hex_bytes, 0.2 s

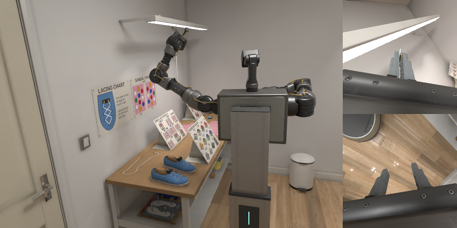R 615 631 1755, -10 99 9, -42 -13 90, 50. L 51 -111 1909, -7 -36 93, 58 74 33, 5. Base. Camera 852, -2 25 97, 100 7 0

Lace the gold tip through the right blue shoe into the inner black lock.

8008008008008008008BB800800800800800800FFF5247FF805
